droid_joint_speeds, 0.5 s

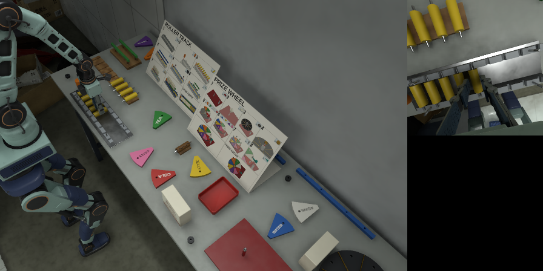R joints -8 19 -1 136 0 25 6, 357 38 56, 0 0 -100, 0 -100 0, 30. Torso joints 374. Base. Camera 98 -1052 1223, 38 46 -80, 78 -62 1

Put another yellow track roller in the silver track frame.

[-0.24, 0.24, 0.03, -0.63, -0.02, 0.39, 0.29, 0.78, 0.000, 0.000, 0.000, 0.000]
